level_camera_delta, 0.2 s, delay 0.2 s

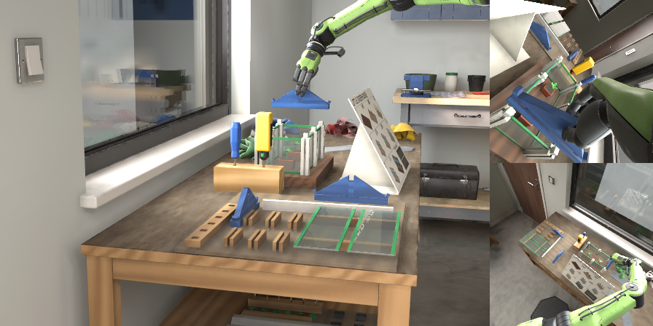R 187 197 2232, -34 94 8, -25 -1 -97, 10, tips 15 35 124, 24 59 125, 7 59 126, -10 37 62. Base. Camera 451, 0 19 98, 100 0 0

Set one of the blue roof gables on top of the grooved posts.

R498535500499499499490t501510497i499496498m500495498r500500500 B500500500
